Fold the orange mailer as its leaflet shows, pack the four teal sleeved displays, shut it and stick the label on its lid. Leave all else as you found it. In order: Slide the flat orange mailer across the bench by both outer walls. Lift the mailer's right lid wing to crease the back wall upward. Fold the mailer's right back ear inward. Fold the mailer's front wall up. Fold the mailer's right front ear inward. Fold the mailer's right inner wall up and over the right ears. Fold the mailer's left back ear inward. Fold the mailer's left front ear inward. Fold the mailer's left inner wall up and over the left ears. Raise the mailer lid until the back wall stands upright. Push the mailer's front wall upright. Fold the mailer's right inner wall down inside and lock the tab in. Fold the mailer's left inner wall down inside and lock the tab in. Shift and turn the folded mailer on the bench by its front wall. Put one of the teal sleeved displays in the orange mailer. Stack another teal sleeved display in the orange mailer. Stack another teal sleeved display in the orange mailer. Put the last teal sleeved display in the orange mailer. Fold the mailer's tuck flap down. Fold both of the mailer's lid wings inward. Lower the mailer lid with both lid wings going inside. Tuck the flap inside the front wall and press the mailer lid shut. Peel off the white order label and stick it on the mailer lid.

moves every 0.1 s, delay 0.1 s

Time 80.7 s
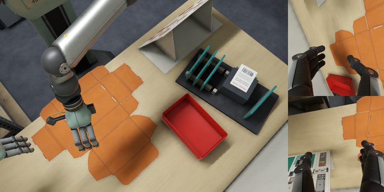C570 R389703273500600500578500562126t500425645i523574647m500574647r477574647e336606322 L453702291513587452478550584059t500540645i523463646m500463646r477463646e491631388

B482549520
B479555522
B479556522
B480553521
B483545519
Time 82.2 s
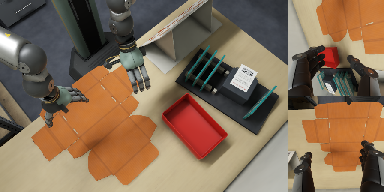C570 R431701314500600499570500571126t500425645i523574647m500574647r477574647e371606353 L493702339518586453468550580059t500540645i523463646m500463646r477463646e517631436

hold
hold
hold
R500502503e503504499 L500502503e499505499
R500509502e503512499 L501510503e499512499
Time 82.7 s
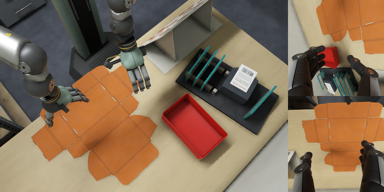C570 R431702313500600500570500571126t500425645i523574647m500574647r477574647e371606353 L493702339518587453468550580059t500540645i523463646m500463646r477463646e517631436

R500518502e503519499 L501518502e498520499
R500523501e503523499 L500523501e498524498
R500525501e503524498 L499525501e498525498
R500522501e503522498 L500522501e498523499
R500515502e503519500 L500516502e498519499
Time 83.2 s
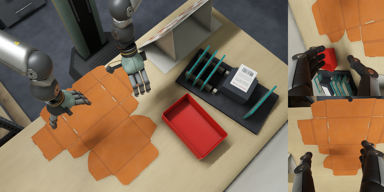C570 R431715313500600500570500571126t500425645i523574647m500574647r477574647e371618352 L493715339518587453468550580059t500540645i523463646m500463646r477463646e517643436

R500507502e502513501 L500508503e498513499
hold
hold
hold
L500500501
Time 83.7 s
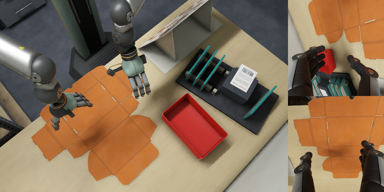C570 R431717314500600499570500571126t500425645i523574647m500574647r477574647e371621353 L493717340518587453468550580059t500540645i523463646m500463646r477463646e517646436

hold
R494497497499502499500t500504500i500496500m500496500r500496500 L500498501
R487493491498506499500t500507500i500493500m500493500r500493500 L499495502
R476488484496511498500t500510500i500490500m500490500r500490500 L499492502
R467485478495515496500t500510500i500490500m500490500r500490500 L499491502
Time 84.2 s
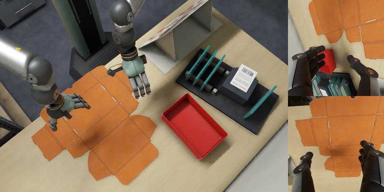C570 R426714309502600496577501564118t500431645i523566647m500566647r477566647e366622354 L493715339518587453468550580059t500540645i523463646m500463646r477463646e517645436

R462486476495517495500t500509500i500489500m500489500r500489500e469504510 L500494501
R459488477496519494500t500507499i500489499m500489499r500489499e470503512 L500498501
R458490478496520494500t500506499i500489499m500489499r500489499e468506513 L501503501
R457493481497520493500t500506500i500489500m500489500r500489500e467514512 L500507501
R457499484498521492500t500507500i500489500m500489500r500489500e468516513 L500509501
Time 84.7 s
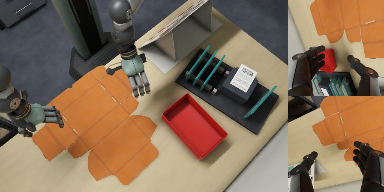C570 R406709297510599487593495537093t500441645i523552646m500552646r477552646e346627361 L493715339518587453468550580059t500540645i523463646m500463646r477463646e517645436

R457505486499522491500t500508499i500489500m500489500r500489500e468520514 L500509501
R463509489500521490500t500509500i500495500m500495500r500495500e472523512 L500508501
R469512492501521489500t500510500i500495500m500495500r500495500e476523511 L500509502
R479510495503520488500t500510500i500496500m500496500r500496500 L500509502
R489507497504519488500t500510500 L500509502
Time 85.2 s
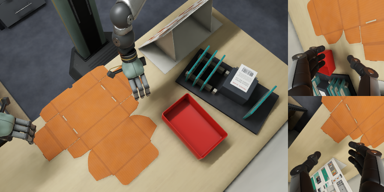C570 R385713290523595481597476498071t500452645i523540646m500540646r477540646e331638369 L493721339518587453468550580059t500540645i523463646m500463646r477463646e517648436

R505508497506518487500t500504500i500497500m500497500r500497500 L500509501
R522510497507517486500t500499500i500499500m500499500r500499500 L501508501
R535513496506513488500t500502500 L500508501
R542515494505509491500t500506499i500497500m500497500r500497500 L500509502
R544516493503507493500t500516497i500492499m500492499r500492499 L500509502
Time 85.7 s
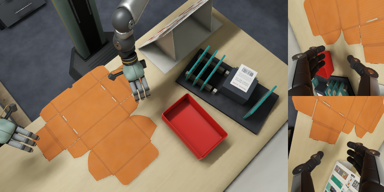C570 R395719287540590482583456467062t500457645i523537646m500537646r477537646e332650365 L493726339518587453468550580059t500540645i523463646m500463646r477463646e517652435

R545517492502505495500t500501500i500501500m500501500r500501500 L500509501
R543517489500504497500t500498500i500503500m500503500r500503500e533560477 L500508501
R542519488498503499500t500495501e535542480 L500508501
R535515488496503500500e529526485 L500507502
R524512490e522518491 L500505503
